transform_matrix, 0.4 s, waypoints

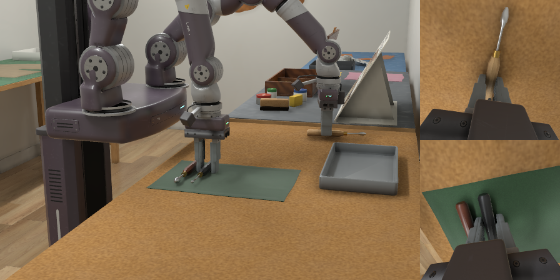R 312 -190 14, 0 0 -100, 100 -1 0, 25. L 537 210 24, 0 0 -100, 19 -98 0, 18. Base. Camera 719 -1432 413, -30 92 -25, 95 31 -1
right matrix: 0.006 1.000 0.004 0.312 1.000 -0.006 0.001 -0.190 0.001 0.004 -1.000 0.014; gripper: 0.025
left matrix: 0.982 0.189 -0.004 0.537 0.189 -0.982 0.000 0.210 -0.004 -0.001 -1.000 0.024; gripper: 0.018
base: 0.000 0.000 0.000

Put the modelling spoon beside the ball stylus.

right matrix: 0.006 1.000 0.007 0.310 1.000 -0.006 0.001 -0.197 0.001 0.007 -1.000 0.045
left matrix: 0.998 0.061 -0.002 0.523 0.061 -0.998 0.000 0.182 -0.002 0.000 -1.000 0.066; gripper: 0.010
